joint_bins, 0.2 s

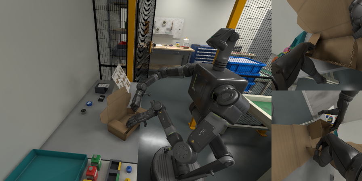R joints 59 45 -80 93 89 -37 -72, 495 -116 848, 46 7 -88, -15 99 0, 0, tips 17 36 106, 20 50 107, 7 45 63, -10 43 56, -22 42 51. L joints 36 22 -66 111 -8 -93 76, 453 65 861, 22 4 -97, -95 -20 -22, 96, tips 15 22 117, 21 -115 118, 3 -117 119, -13 -117 116, -28 -113 96. Torso joints 339. Base. Camera 451 715 1523, 3 -87 -49, -100 -6 5

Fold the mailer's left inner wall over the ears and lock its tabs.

128 128 128 128 128 128 128 1 128 128 128 128 128 128 128 128 128 128 128 128 128 128 128 123 114 125 127 114 105 139 255 128 128 128 128 128 128 128 129 128 128 128 128 128 128 128 128 128 128 128
